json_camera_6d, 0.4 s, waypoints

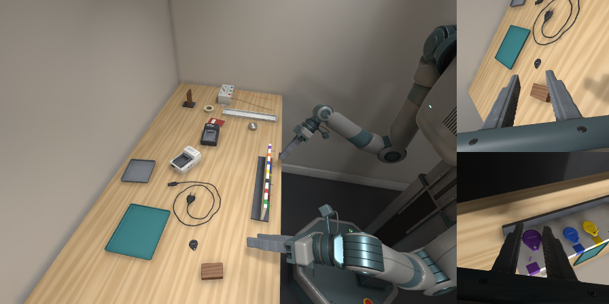R 253 19 1043, -61 73 30, -19 24 -95, 31. L 79 247 621, -77 15 62, 64 10 76, 42. Base. Camera 802, 4 -71 -70
{"right": {"position": [0.253, 0.019, 1.043], "rotation": [0.771, 0.636, 0.006, -0.187, 0.236, -0.954], "gripper": 0.031}, "left": {"position": [0.079, 0.247, 0.621], "rotation": [-0.050, -0.985, 0.167, 0.639, 0.097, 0.763], "gripper": 0.042}, "base": [0.000, 0.000, 0.000]}

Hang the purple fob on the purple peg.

{"right": {"position": [0.241, 0.010, 1.045], "rotation": [0.773, 0.634, 0.005, -0.186, 0.234, -0.954], "gripper": 0.028}, "left": {"position": [0.079, 0.247, 0.622], "rotation": [-0.048, -0.984, 0.174, 0.640, 0.103, 0.761], "gripper": 0.042}, "base": [0.000, 0.000, 0.000]}
